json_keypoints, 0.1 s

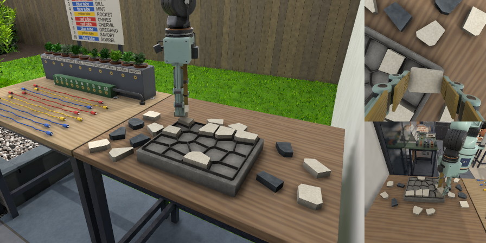R 699 -375 121, 2 -1 -100, 93 36 2, 66. Camera -16 -826 472, 76 48 -44, 53 -85 -2
{"arm": {"points": [697.0, -374.2, 240.9, 659.2, -390.5, 120.2, 739.2, -359.2, 121.5]}}

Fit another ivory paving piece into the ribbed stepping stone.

{"arm": {"points": [650.6, -379.3, 244.9, 621.5, -403.5, 125.0, 679.9, -356.4, 124.8]}}
